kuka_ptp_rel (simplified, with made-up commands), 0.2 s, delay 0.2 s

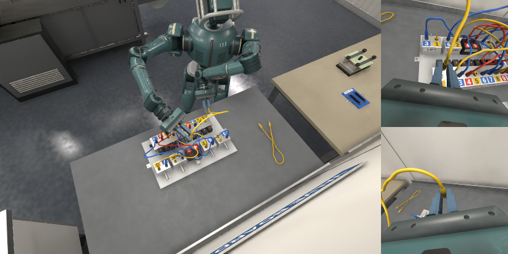R joints 109 28 -108 60 -20 36 -56, 693 -62 1229, 49 80 -35, 85 -53 0, 11. L joints 115 -6 -119 120 -117 95 146, 406 11 1019, 78 25 -57, 31 -95 1, 11. Torso joints 427. Base. Camera 1060 -34 1955, -50 -4 -87, -10 100 1

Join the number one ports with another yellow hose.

R: PTP_REL {A1 -0.05, A2 -0.12, A3 0.05, A4 -0.33, A5 0.04, A6 0.21, A7 -0.05}
R: GRIP(0.3)
L: PTP_REL {A1 -0.95, A2 -0.52, A3 -0.85, A4 -0.46, A5 -0.71, A6 -0.09, A7 0.62}
L: GRIP(0.4)
